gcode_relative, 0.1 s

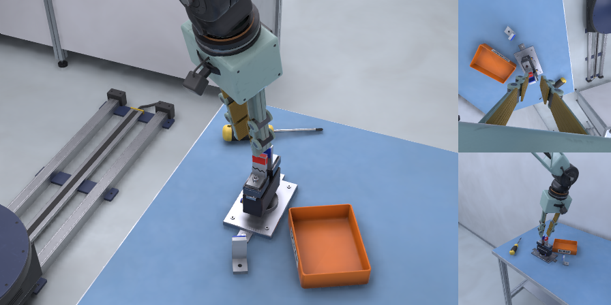R 940 -22 176, 3 30 -95, -87 47 12, 34. Camera 1259 -827 881, -31 69 -65, 92 40 -1

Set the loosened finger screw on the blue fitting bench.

G91 G1 X4.8 Y-8.8 Z-1.8 A-4.5 B-0.6 C8.7 S34.0
